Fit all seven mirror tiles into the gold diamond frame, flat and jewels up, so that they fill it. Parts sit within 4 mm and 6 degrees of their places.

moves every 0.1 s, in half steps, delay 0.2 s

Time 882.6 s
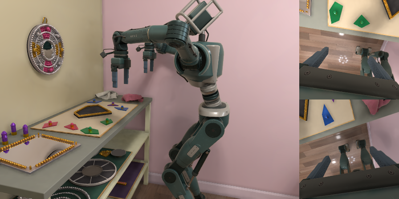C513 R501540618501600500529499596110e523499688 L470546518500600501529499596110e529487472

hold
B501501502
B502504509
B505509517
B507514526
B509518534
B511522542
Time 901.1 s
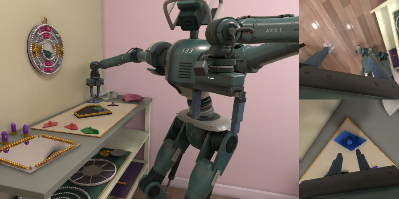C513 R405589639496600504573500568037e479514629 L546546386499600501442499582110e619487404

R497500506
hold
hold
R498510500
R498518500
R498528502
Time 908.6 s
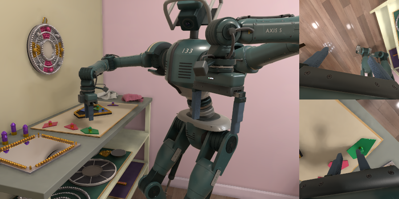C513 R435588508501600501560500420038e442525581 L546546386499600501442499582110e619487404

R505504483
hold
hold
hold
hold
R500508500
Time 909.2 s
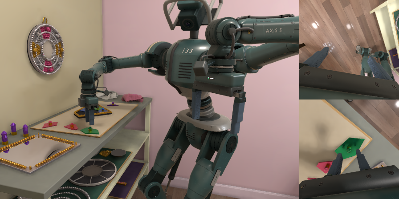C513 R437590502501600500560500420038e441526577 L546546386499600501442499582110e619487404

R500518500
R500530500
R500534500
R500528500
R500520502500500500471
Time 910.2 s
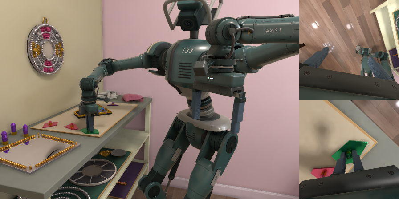C513 R437598502501600500560500420014e441530576 L546546386499600501442499582110e619487404

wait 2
R500494502
R500484502500498500500
R497464506500490502500
R494448513500482500500
R488448528500466500500
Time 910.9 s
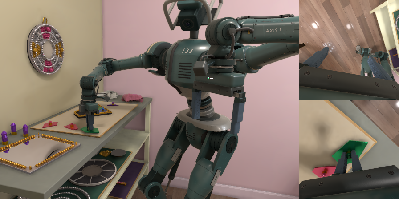C513 R436594503500600500563500422014e441528577 L546546386499600501442499582110e619487404

R482458540500452500500
R479476547500444500500e510476540
R476492549500440500500
R476500549500440500500
R478500549502440500500
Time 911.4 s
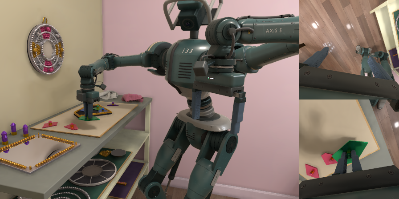C513 R431585514500600500591500458014e443522588 L546546386499600501442499582110e619487404

R478500549502440500500
R478500549500440500500
R476500549500440500500
R476500549500438502500
R476500549500438500500
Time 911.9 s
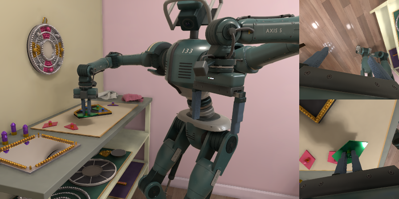C513 R425585527501600500599499513014e448521598 L546546386499600501442499582110e619487404

R478500549502440500500
R479500547502440500500
R479500547500440500500
R478500549500440500500
R478500549500438500500
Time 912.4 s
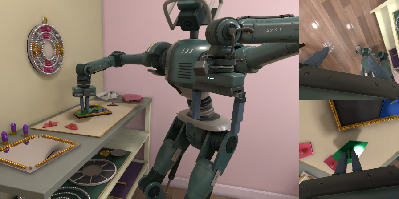C513 R418585540500600500576500565014e453519606 L546546386499600501442499582110e619487404

R478500549500438500500
R478500549500440500500
R476506549502440500500
R477510547502440500500
R479516547502442500500
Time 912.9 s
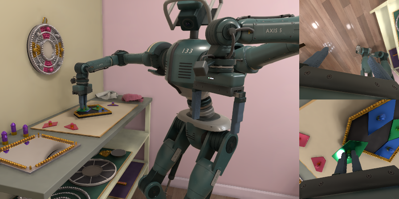C513 R412586554500600500527500596014e458518612 L546546386499600501442499582110e619487404

R481522544500446500500
R485522532500458500500
R491518521500474500500
R497514510500488500500
hold
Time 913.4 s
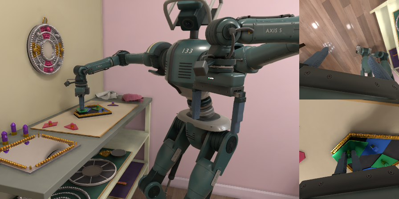C513 R407591564501600500485500599014e460518614 L546546386499600501442499582110e619487404

R500502500
hold
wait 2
R500506498
R500512498
R500514500
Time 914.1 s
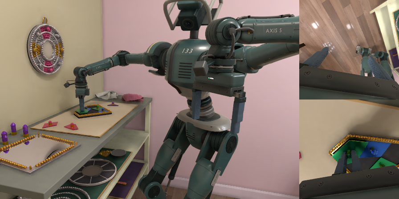C513 R407593564501600500483500599014e460519614 L546546386499600501442499582110e619487404

R500514502
R500512500
R498508500
hold
R500502500
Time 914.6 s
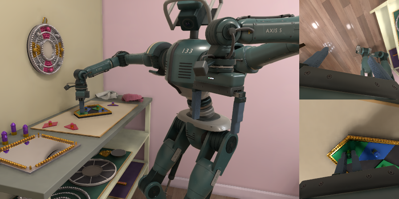C513 R407596564501600500484500599014e459519613 L546546386499600501442499582110e619487404

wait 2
R500500500500500500511
hold
R500496500
R500490498
R497472493
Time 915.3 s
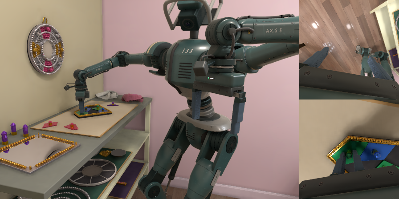C513 R407596564501600500484500599025e459519613 L546546386499600501442499582110e619487404

R490456484500500500513e493490495
R478456460e476494474
R463464438e457500451
R455480422
R450494416500502500500
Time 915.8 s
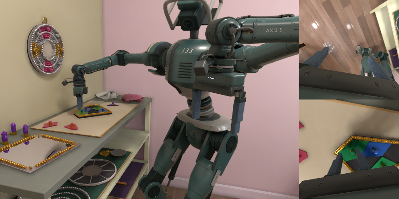C513 R403587558501600500483500599038e454518608 L546545386499600500442499582110e619487404

R450502414
R450508414
R450512414
R452516416
R457516427500502502500
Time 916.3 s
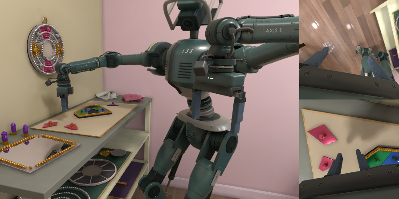C513 R390587534501600500484500599038e442522583 L546546386499600500442499582110e619487404

R464514442
R479510466
R490506486
R497502495
R498500500500500500500
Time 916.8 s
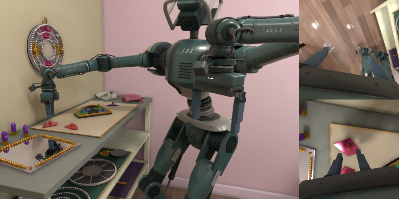C513 R381590518501600500485500599038e439524565 L546546386499600501442499582110e619487404

hold
hold
R500508500
R500518500
R500528500
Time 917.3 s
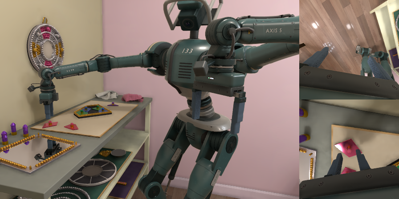C513 R381590518500600500485500599038e439524565 L546546386499600501442499582110e619487404

R500532500
R500528500
R500520500500500500471
R500512500
hold
